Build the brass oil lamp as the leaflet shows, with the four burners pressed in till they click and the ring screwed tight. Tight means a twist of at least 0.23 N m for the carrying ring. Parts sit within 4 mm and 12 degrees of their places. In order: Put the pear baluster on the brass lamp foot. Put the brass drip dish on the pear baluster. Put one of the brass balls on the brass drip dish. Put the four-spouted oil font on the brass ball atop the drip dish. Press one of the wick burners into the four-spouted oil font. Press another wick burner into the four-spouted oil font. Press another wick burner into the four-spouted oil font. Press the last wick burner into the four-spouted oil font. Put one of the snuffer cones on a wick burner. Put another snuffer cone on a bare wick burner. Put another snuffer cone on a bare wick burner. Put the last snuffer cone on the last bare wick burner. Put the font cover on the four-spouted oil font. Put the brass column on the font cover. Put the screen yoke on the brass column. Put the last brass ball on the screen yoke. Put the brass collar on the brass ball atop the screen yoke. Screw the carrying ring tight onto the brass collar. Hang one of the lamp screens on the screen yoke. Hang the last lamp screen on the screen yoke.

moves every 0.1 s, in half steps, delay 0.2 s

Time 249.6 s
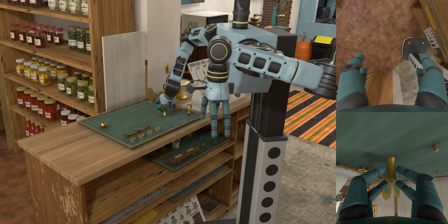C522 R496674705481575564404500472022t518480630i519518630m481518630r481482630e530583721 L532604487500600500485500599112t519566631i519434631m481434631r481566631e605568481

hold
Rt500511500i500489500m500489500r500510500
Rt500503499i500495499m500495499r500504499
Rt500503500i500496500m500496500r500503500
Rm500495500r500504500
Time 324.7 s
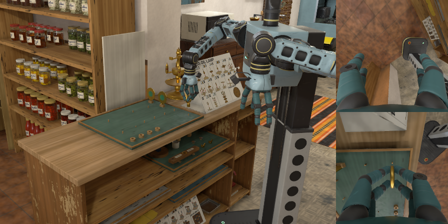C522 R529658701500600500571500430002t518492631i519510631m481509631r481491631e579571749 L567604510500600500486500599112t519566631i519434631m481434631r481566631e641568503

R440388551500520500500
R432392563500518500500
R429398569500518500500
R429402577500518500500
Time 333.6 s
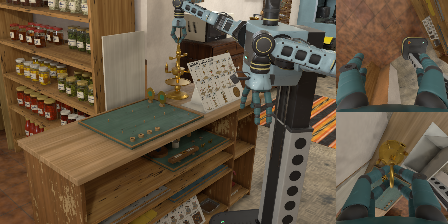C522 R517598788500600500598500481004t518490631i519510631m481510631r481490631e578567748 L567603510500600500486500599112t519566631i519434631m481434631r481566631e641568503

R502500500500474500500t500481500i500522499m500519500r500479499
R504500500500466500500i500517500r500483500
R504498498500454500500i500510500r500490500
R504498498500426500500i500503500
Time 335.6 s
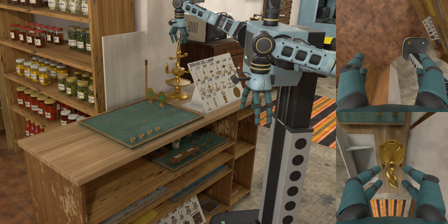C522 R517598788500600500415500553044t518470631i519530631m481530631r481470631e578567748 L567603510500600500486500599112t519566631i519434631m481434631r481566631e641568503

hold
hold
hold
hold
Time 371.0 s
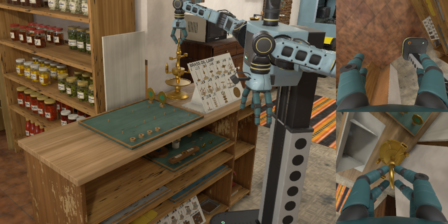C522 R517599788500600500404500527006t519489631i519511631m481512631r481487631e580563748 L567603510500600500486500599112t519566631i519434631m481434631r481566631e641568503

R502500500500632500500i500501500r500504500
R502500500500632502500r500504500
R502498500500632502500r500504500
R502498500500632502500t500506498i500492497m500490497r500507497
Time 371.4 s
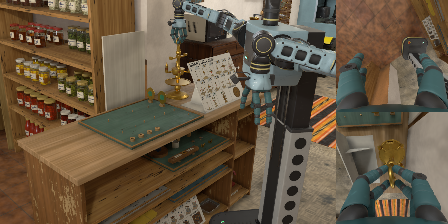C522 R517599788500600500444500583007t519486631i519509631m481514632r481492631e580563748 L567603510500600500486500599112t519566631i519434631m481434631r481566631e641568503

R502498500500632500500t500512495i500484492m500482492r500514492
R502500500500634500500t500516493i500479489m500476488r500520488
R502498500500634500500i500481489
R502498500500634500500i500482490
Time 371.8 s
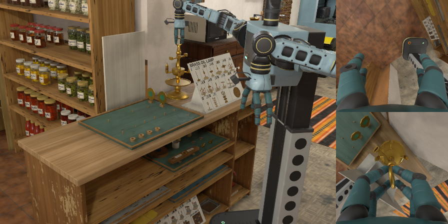C522 R517599788500600500514500599002t519488631i519507630m481513631r481494630e580563748 L567604510500600500486500599112t519566631i519434631m481434631r481566631e641568503

R502498500502632500500
R502498500502632500500
R502498500502632502500
R504498500500630502500
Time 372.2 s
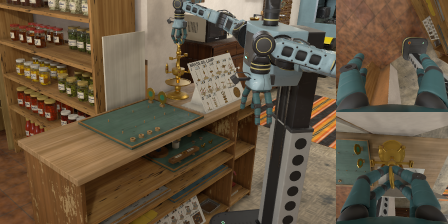C522 R517599788500600500577500564002t518488631i519506630m481512631r481494630e579564748 L567603510500600500486500599112t519566631i519434631m481434631r481566631e641568503

R504498500500616502500e500504502
R504498500500594500500
R502498498500560500500
R504498498500532500500
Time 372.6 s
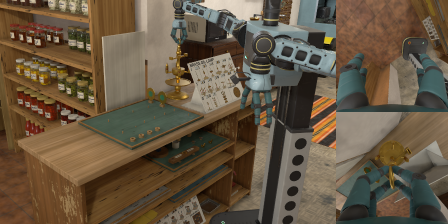C522 R517599788500600501600500507002t518489631i519506630m481512631r481494630e580563748 L567604510500600500486500599112t519566631i519434631m481434631r481566631e641568503

hold
hold
hold
hold
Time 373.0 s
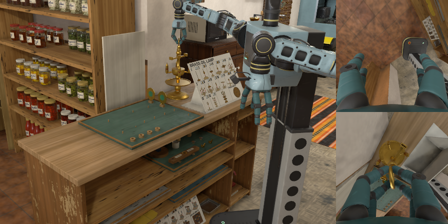C522 R517599788500600501598500481002t518489631i519506630m481512631r481494630e580564748 L567603510500600500486500599112t519566631i519434631m481434631r481566631e641568503

R504496500500496500500t500507497i500491495m500489495r500510495
R504496500500494500500t500499500i500501500m500501500r500501500
R502496498500490500500t500498500i500502500m500502500r500498500
R502498498500486500500t500496500i500504500m500504500r500496500
R502498498500480500500t500490500i500512500m500510500r500486500
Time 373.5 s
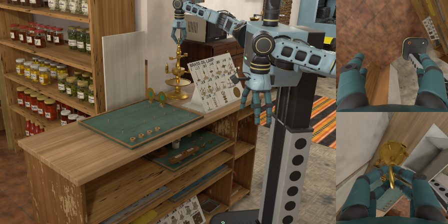C522 R517599788500600500599500483006t518487631i519509630m481514631r481492631e580564748 L567603510500600500486500599112t519566631i519434631m481434631r481566631e641568503

R502498500500474500500t500484500i500521500m500516500r500475499
R502498500500466500500i500518501m500513500r500481500
R502498500500454500500r500490500
R502498498500424500500
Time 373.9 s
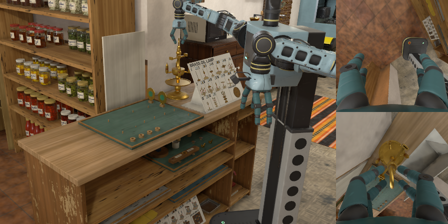C522 R517599788500600500600500496037t518472631i519526631m481527631r481472631e579564748 L567603510500600500486500599112t519566631i519434631m481434631r481566631e641568503

R502498498500394500500
R502498498500372500500
R502498500500364500500
R502500500500360500500
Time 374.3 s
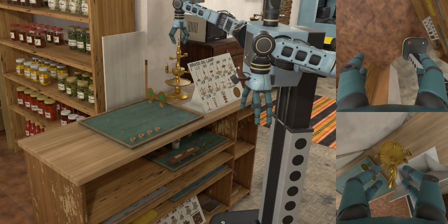C522 R517599788500600500593500536044t518470631i519530631m481530631r481470631e579564748 L567603510500600500486500599112t519566631i519434631m481434631r481566631e641568503

R502500500500358500500
R504500500500358500500
R504498498500358500500
R504498498500358500500
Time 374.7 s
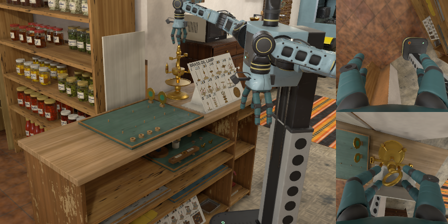C522 R517599788500600501541499591044t518470631i519530631m481530631r481470631e579564748 L567603510500600500486500599112t519566631i519434631m481434631r481566631e641568503

R502498498500358500500
R502498500500358500500
R502498500500358500500
R502498500500358498500
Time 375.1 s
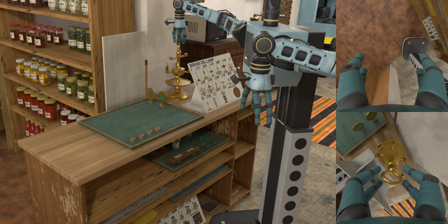C522 R517599788500600501464499593044t518470631i519530631m481530631r481470631e580564748 L567603510500600500486500599112t519566631i519434631m481434631r481566631e641568503

R502498500500360498500
R502500498500378498500
R502500498500402500500
R502500498500438500500
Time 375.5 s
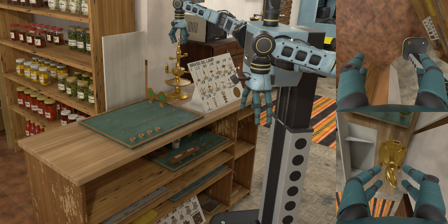C522 R517599788500600500406500533044t518470631i519530631m481530631r481470631e579564748 L567603510500600500486500599112t519566631i519434631m481434631r481566631e641568503

R504498500500468500500
hold
hold
hold
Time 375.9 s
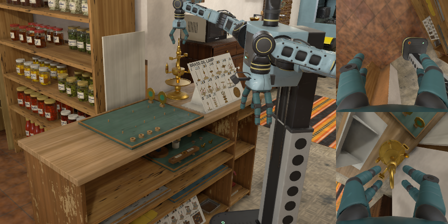C522 R517599788500600500400500507044t518470631i519530631m481530631r481470631e580564748 L567603510500600500486500599112t519566631i519434631m481434631r481566631e641568503

R502498498
Rt500505500i500495500m500495500r500505500
hold
R502498500500502500500t500505500i500495500m500495500r500505500
Rt500505500i500495500m500495500r500505500
R502498500500504500500t500504500i500495500m500495500r500505500
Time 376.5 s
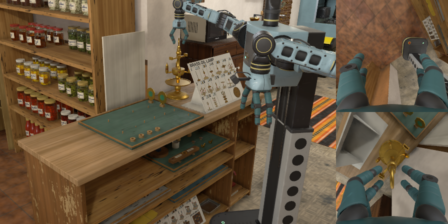C522 R517599788500600500400500507036t518474631i519526631m481526631r481474631e580564748 L567603510500600500486500599112t519566631i519434631m481434631r481566631e641568503

Rt500504500i500495500m500495500r500505500
R502498498500504500500t500504500i500495500m500495500r500505500
Rt500504500i500495500m500495500r500505500
R502500498500506500500t500504500i500495500m500495500r500505500
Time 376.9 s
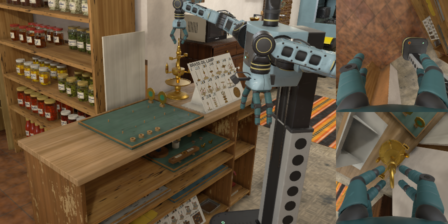C522 R517599788500600500400500508025t518479631i519521631m481521631r481479631e579564748 L567603510500600500486500599112t519566631i519434631m481434631r481566631e641568503

R502500498500510500500t500504500i500495500m500495500r500505500
R502500500500518500500t500504500i500495500m500495500r500505500
R502498500500530500500t500504500i500495500m500495500r500505500
R502498500500550502500t500504500i500495500m500495500r500505500
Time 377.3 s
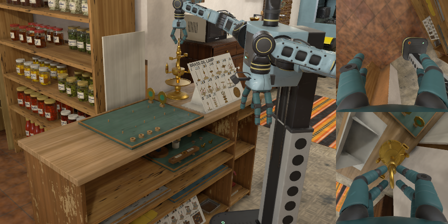C522 R517599788501600500401500512014t518484631i519515631m481515631r481485631e579564748 L567603510500600500486500599112t519566631i519434631m481434631r481566631e641568503

R502500498500576502500t500504500i500495500m500499500r500505500
R502500498500598500500t500499500i500495500r500505500
R504500500500612500500i500495500m500501500r500505500
R502500500500618500500t500504499i500496498m500494498r500504498
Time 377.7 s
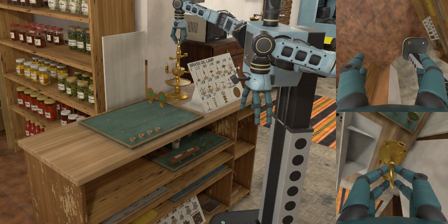C522 R517599788500600500409500541006t518488631i519510631m481513632r481490631e580564748 L567603510500600500486500599112t519566631i519434631m481434631r481566631e641568503

R502500500500618500500t500511496i500490494m500484493r500511494
R502498500500620500500t500516493i500483490m500476488r500518489
R502498500500620500500t500516493i500480489m500475488r500520489
R502498500500612500500m500476488
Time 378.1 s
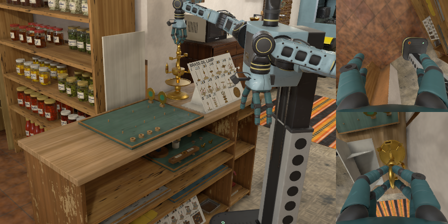C522 R517599788500600500451500587003t518488631i519507631m481512631r481493630e579564748 L567604510500600500486500599112t519566631i519434631m481434631r481566631e641568503

R504498500500598500500r500520488
R504498500500574500500m500477488
R504498500500544500500
hold
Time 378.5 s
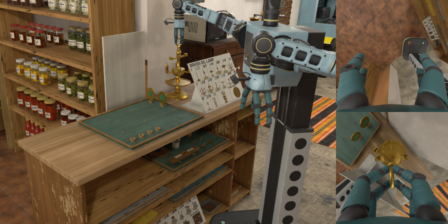C522 R517599788501600499510501600002t518489630i519507630m481511631r481494630e579564748 L567603510500600500486500599112t519566631i519434631m481434631r481566631e641568503

hold
hold
hold
R504498498500516500500t500517492i500476486m500473485r500524485
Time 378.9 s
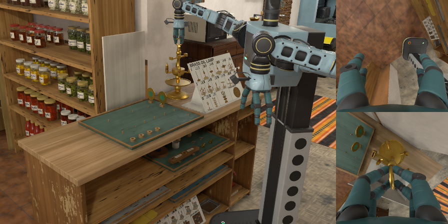C522 R517599788501600499523500597002t518489630i519507630m481511631r481494630e579564748 L567604510500600500486500599112t519566631i519434631m481434631r481566631e641568503

R504498498500536500500t500525485i500465474m500462473r500535473
R504500498500564500500t500527483i500463470m500460469r500537470
R504500498500586500500i500463470m500460469
R504500498500602500500
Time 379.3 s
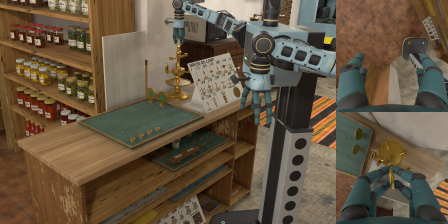C522 R517599788501600499533500594001t518490630i519507630m481511631r481494630e579564748 L567603510500600500486500599112t519566631i519434631m481434631r481566631e641568503

R504500498500610500500
R504500498500614500500
R504500498500612500500
R504500498500602500500
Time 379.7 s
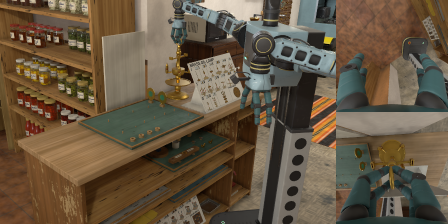C522 R517600788500600499582500557001t518490630i519507630m481511631r481494630e579564748 L567603510500600500486500599112t519566631i519434631m481434631r481566631e641568503

R504500498502588500500
R504500498502560500500
hold
hold
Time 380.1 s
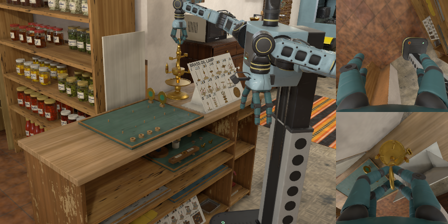C522 R517600788500600500599500514001t518490630i519507630m481511631r481494630e580564748 L567603510500600500486500599112t519566631i519434631m481434631r481566631e641568503

hold
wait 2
R502498498500498500500t501514493i500479488m500477488r500521488
R502496498500494500500t500499500i500499500m500499500r500499500
R502496496500490500500t500498500i500502500m500502500r500498500
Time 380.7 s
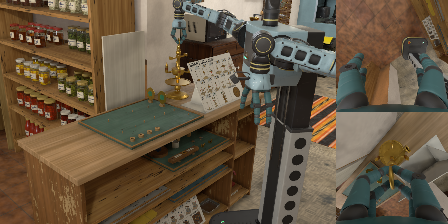C522 R517600788500600500600500505001t518490630i519507630m481511631r481494630e580564748 L567603510500600500486500599112t519566631i519434631m481434631r481566631e641568503

R502496496500486500500t500497500i500504500m500504500r500496500
R502496498500480500500t500490500i500513500m500510500r500487500
R502496498500474500500t500481500i500524499m500519499r500476499
R502498500500466500500t500486501i500518500m500515500r500481500
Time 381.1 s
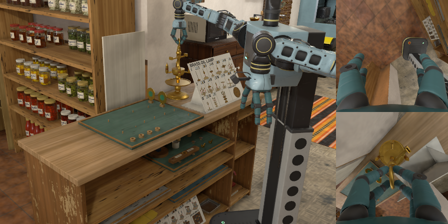C522 R517599788500600500599500511008t518486630i519511631m481514631r481490631e579564748 L567603510500600500486500599112t519566631i519434631m481434631r481566631e641568503

R502498500500454500500m500509500r500489500
R502498500500426500500r500497500
R502498498500396502500t501500500
R502498498500374502500
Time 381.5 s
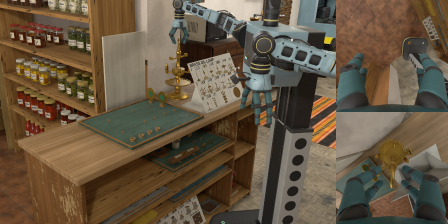C522 R517599788500600500596500527043t518470631i519529631m481529631r481471631e579564748 L567603510500600500486500599112t519566631i519434631m481434631r481566631e641568503

R502498498500364500500
R502498500500360500500
R502500500500360500500
R502500500500360500500
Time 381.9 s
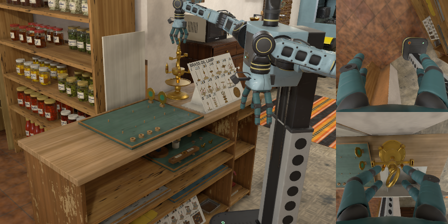C522 R517599788500600500555500583044t519470631i519530631m481530631r481470631e579564748 L567603510500600500486500599112t519566631i519434631m481434631r481566631e641568503

R502500498500360500500
R502498498500360500500
R502498498500358500500
R502498500500358500500
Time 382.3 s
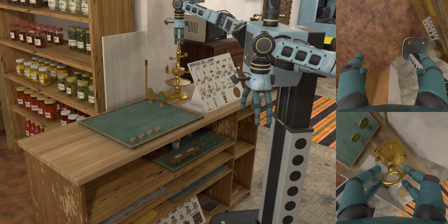C522 R517599788500600500490500600044t519470631i519530631m481530631r481470631e579564748 L567603510500600500486500599112t519566631i519434631m481434631r481566631e641568503

R504498500500358500500
R504498500500360500500
R504498498500364500500
R504498498500380500500
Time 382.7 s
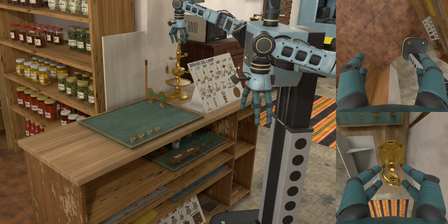C522 R517599788500600500417500555044t519470631i519530631m481530631r481470631e579564748 L567603510500600500486500599112t519566631i519434631m481434631r481566631e641568503

R502500498500402500500
R502500498500438500500
R502500500500468500500
R502498500
